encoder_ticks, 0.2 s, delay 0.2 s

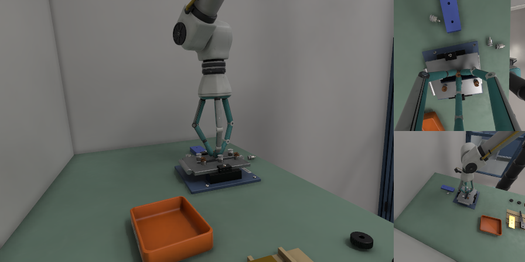R joints 98 -13 133 90 -100 -49 154, 467 -418 934, 1 -1 -100, -71 70 -1, 9, tips 0 -14 200, 10 3 199, -8 2 199. Torso joints 533. Base. Camera 723 140 1111, -34 -92 -19, -93 35 -6
3164,1905,3556,3069,910,1491,3800,9,0,-14,200,10,3,199,-8,2,199,533,0,0,2048

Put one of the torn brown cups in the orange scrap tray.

3158,1912,3548,3050,897,1477,3815,0,0,3,194,-6,-2,193,7,-3,193,533,0,0,2048
